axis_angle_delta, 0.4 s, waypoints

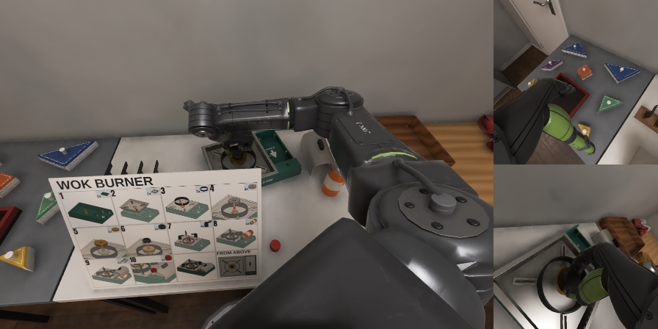R 489 -300 96, 1 -1 -100, 8 -100 1, 28, tips 17 25 124, 23 67 125, 6 68 125, -10 41 62, -21 39 56. L 614 331 321, -4 -41 -91, -84 -48 25, 96, tips 15 12 123, 21 -106 124, 4 -106 125, -13 -107 122, -28 -104 102. Base. Head -36 51. Camera 85 -44 615, 51 -37 -78, -59 -81 0

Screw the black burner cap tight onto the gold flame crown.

right position: -0.1 0.1 -0.3; rotation: 0.00 0.99 0.16 0.7; gripper: 4.1; thumb: 0.0 -0.8 0.0; index: 0.0 0.9 0.0; middle: 0.0 0.9 0.0; ring: 0.0 0.0 0.1; little: 0.0 0.0 0.0
left position: 0.1 0.0 -0.1; thumb: 0.0 0.0 0.0
base: 0.0 0.0 0.0
